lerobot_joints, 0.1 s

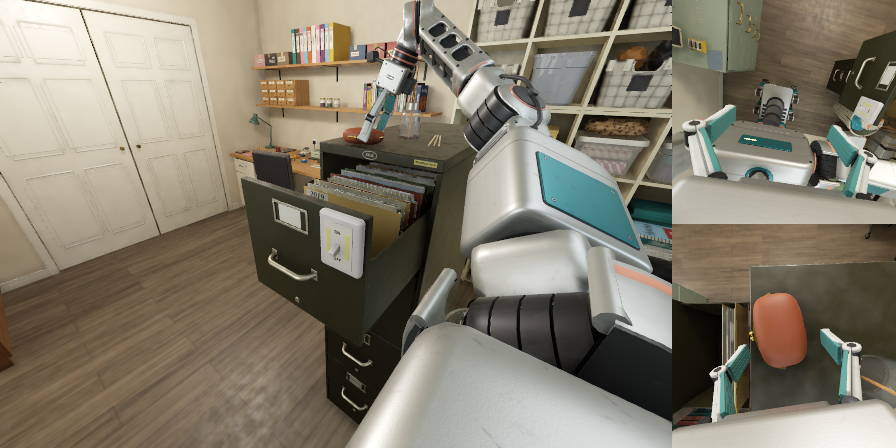R joints 146 63 -118 43 -128 131 -80, 504 -747 354, 37 4 -93, 19 -98 3, 116. L joints 155 -5 -100 49 -102 164 171, 342 -26 513, 0 0 -100, 0 -100 0, 144. Torso joints 376. Camera 98 -72 470, 55 -69 -46, -78 -62 0
{"right_j1.pos": 146.1, "right_j2.pos": 63.5, "right_j3.pos": -117.8, "right_j4.pos": 43.4, "right_j5.pos": -127.5, "right_j6.pos": 130.6, "right_j7.pos": -80.5, "right_grip.pos": 80, "left_j1.pos": 154.8, "left_j2.pos": -5.2, "left_j3.pos": -100.0, "left_j4.pos": 49.2, "left_j5.pos": -101.8, "left_j6.pos": 163.9, "left_j7.pos": 171.1, "left_grip.pos": 100, "t1.pos": 375.7}

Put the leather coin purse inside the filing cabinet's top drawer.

{"right_j1.pos": 146.0, "right_j2.pos": 63.8, "right_j3.pos": -117.5, "right_j4.pos": 43.9, "right_j5.pos": -127.4, "right_j6.pos": 130.3, "right_j7.pos": -80.1, "right_grip.pos": 80, "left_j1.pos": 154.8, "left_j2.pos": -5.2, "left_j3.pos": -100.0, "left_j4.pos": 49.2, "left_j5.pos": -101.8, "left_j6.pos": 163.9, "left_j7.pos": 171.1, "left_grip.pos": 100, "t1.pos": 375.7}
